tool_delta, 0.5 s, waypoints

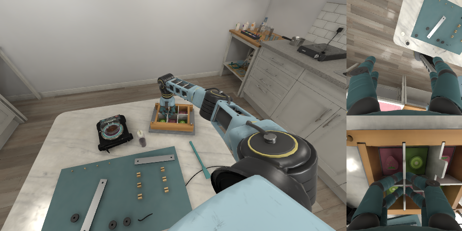R -30 588 592, 1 100 0, 100 -1 -7, 0, tips 19 -8 131, 19 8 131, -19 8 131, -19 -8 131. L -479 178 -110, 0 100 0, 85 0 53, 112, tips 19 66 131, 19 -66 131, -19 -66 131, -19 66 131. Base. Head -43 46. Camera 653, 0 71 70, 100 0 0

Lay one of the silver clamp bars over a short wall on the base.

R500500501500500499510t500495500i500505500m500505500r500495500 L501500500500500498500 B500500500
